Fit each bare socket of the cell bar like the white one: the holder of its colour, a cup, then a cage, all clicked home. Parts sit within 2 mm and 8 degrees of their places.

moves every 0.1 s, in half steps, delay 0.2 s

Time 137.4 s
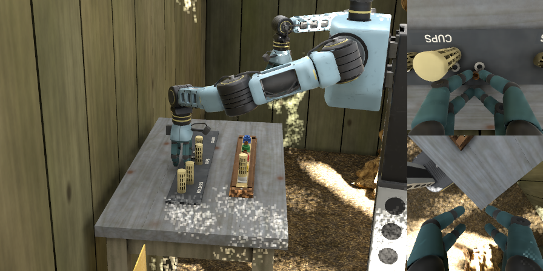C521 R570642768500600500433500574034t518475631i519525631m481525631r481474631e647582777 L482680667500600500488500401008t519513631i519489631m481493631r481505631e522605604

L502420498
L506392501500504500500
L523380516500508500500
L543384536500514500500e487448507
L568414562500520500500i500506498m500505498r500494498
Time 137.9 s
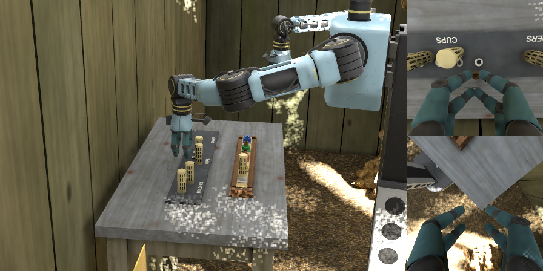C521 R570642768500600500433500574034t518475631i519525631m481525631r481474631e647582777 L483667667499600500486500401008t519513631i519489631m481493631r481505631e520599600

L586446583500522500500t500495498i500507497m500506497r500493497
L599474596500524498500i500508497m500507497r500492497
L603490603500526498500i500507497m500506497r500493497
L605496603500528500500t500497499i500505498m500504498r500495498
L607498603500530500500
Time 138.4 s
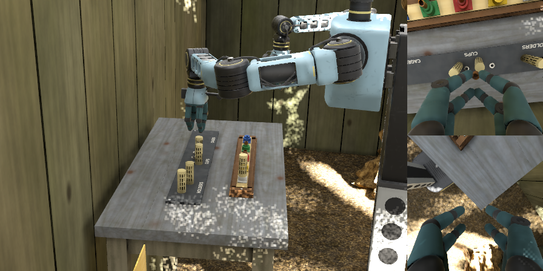C521 R570642768500600500433500574034t518475631i519525631m481525631r481474631e647583777 L498653682499600500472500404008t519513631i519489631m481493631r481505631e520594610

L607498603502528500500
L607500603502528500500
L605506599502526500500
L599518594502526500500
L585546581502524500500t500496499i500507498m500506498r500494498
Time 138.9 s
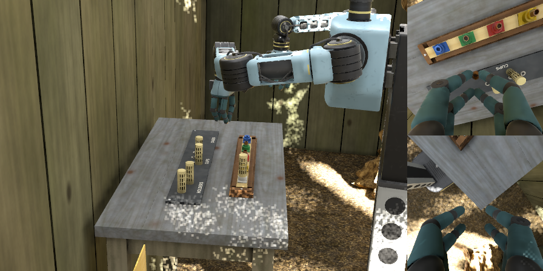C521 R570642768500600500433500574034t518475631i519525631m481525631r481474631e646583777 L520653704500600500453500412008t519513631i519489631m481492631r481505631e526595629

L568572564502520500500i500508497r500493497
L546580540502516500500t500495498m500507497
L524570520502512500500i500509497m500508497r500492497
L510546505t500494498
L504524500r500492496
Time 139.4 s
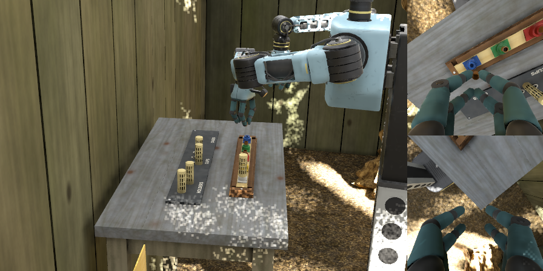C521 R570642768500600500433500574034t518475631i519525631m481525631r481474631e646583777 L535664719500600500441500419007t519513631i519489631m481492631r481505631e535600642

Lt500496499i500507497m500507497r500494497
Lt500497499i500505498m500505498r500496498
hold
hold
hold
